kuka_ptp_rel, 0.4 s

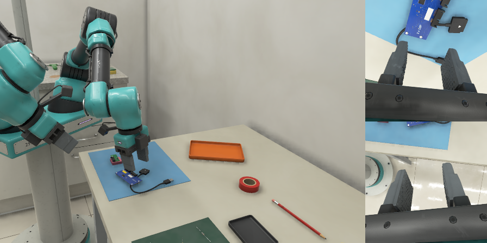R joints 12 27 99 28 47 73, 592 -330 179, 25 60 -76, 95 -31 7, 44. L joints -35 67 72 -30 55 50, 684 -161 73, 10 9 -99, 8 99 10, 49. Camera 1186 -780 523, -46 81 -37, 86 50 4

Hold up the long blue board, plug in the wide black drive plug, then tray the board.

L: PTP_REL {A1 1.33, A2 3.50, A3 -6.80, A4 8.59, A5 3.10, A6 -16.31}
